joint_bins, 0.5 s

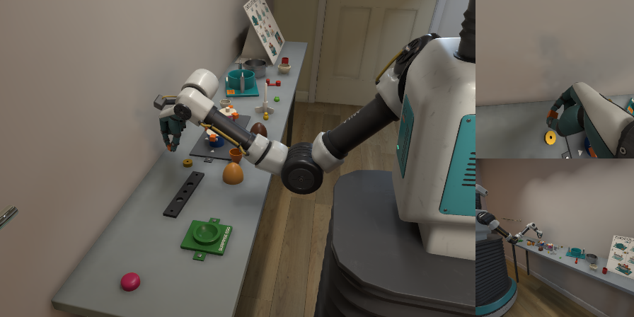R joints 39 1 89 -15 -88 34, 616 -279 868, 8 10 -99, 81 -58 1, 3, tips 15 34 124, 16 60 125, 7 45 63, -10 42 56, -22 41 51. Torso joints 279. Base. Camera 227 546 1403, 19 -82 -55, -97 -23 0

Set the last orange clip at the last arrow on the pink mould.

131 175 125 153 116 154 0 128 128 128 128 128 128 128 128 128 128 129 127 128 128 128 128 128 128 128
